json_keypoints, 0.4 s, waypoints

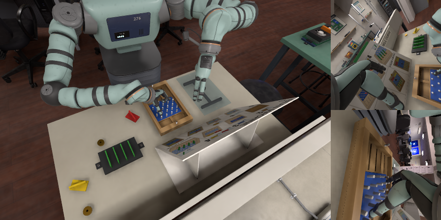R 466 53 33, 38 38 -84, -70 71 1, 53, tips 13 -5 105, 13 84 105, 5 36 62. L 552 129 222, 0 0 -100, -88 48 0, 81, tips 13 10 103, 18 -89 104, 3 -90 105. Base. Camera 868 -126 653, -51 23 -83, 35 93 4
{"right": {"points": [420.6, 7.3, 133.6, 491.8, 27.2, 32.3, 440.7, 79.2, 32.9], "thumb": [12.7, -5.3, 104.8], "index": [12.8, 84.1, 105.4], "middle": [5.1, 36.3, 62.0]}, "left": {"points": [552.1, 129.5, 342.2, 508.3, 153.5, 222.1, 596.5, 105.1, 222.3], "thumb": [12.7, 10.3, 103.3], "index": [17.8, -89.1, 104.2], "middle": [3.4, -89.6, 105.2]}, "base": [0.0, 0.0, 0.000]}

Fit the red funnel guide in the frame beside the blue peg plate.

{"right": {"points": [421.0, 6.7, 178.6, 492.1, 26.6, 77.2, 441.1, 78.6, 77.8], "thumb": [12.7, -5.2, 104.8], "index": [12.9, 84.1, 105.6], "middle": [5.1, 36.3, 62.1]}, "left": {"points": [552.0, 129.4, 342.3, 508.2, 153.5, 222.2, 596.4, 105.1, 222.4], "thumb": [12.7, 10.2, 103.3], "index": [17.8, -89.0, 104.3], "middle": [3.4, -89.4, 105.3]}, "base": [0.1, 0.1, 0.000]}
